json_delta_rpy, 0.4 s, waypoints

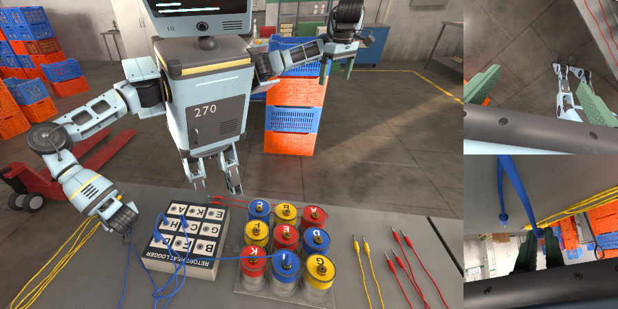R 183 -481 52, -80 -21 -56, 25 -97 0, 12. L 328 376 439, 1 0 -100, 0 -100 0, 110. Base. Camera 904 -326 710, -74 35 -58, 45 89 -4

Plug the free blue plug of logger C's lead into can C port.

{"right": {"position": {"x": 56.8, "y": 89.1, "z": 90.0}, "rotation": {"roll": 4.7, "pitch": -16.7, "yaw": -5.3}, "grip": 0.00}, "left": {"position": {"x": 0.1, "y": 0.1, "z": -0.3}}, "base": {"forward": 0.1, "left": 0.0, "turn_left": 0.0}}
